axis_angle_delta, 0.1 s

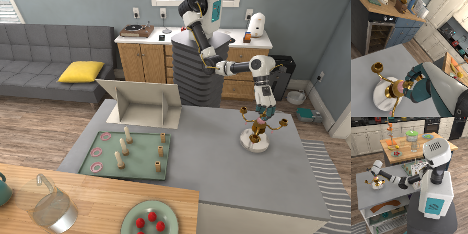R 598 -386 187, 0 0 -100, 77 -64 0, 20, tips 15 30 124, 24 64 125, 7 65 125, -9 40 59, -21 40 54. Base. Camera 753 -1138 798, -50 54 -68, 75 66 -3

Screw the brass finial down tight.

position: 0.0 0.0 0.1; rotation: -0.02 0.02 -1.00 25.5; gripper: 0.5; thumb: 0.1 1.1 -0.3; index: -0.1 -0.5 -0.1; middle: 0.0 -0.6 -0.2; ring: -0.1 0.1 -0.2; little: 0.0 0.0 -0.2
base: 0.0 0.0 0.0
